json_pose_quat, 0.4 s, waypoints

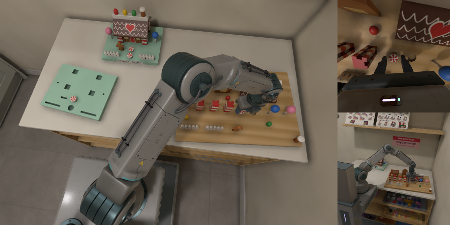R 469 -445 45, -1 -1 -100, 31 -95 0, 39. Base. Camera 144 -149 797, 34 5 -94, 13 -99 0
{"arm": {"position": [0.469, -0.445, 0.045], "rotation": [0.003, 0.988, 0.156, -0.007], "gripper": 0.039}, "base": [0.000, 0.000, 0.000]}

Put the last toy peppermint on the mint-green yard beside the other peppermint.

{"arm": {"position": [0.469, -0.445, 0.035], "rotation": [0.003, 0.988, 0.152, -0.005]}}
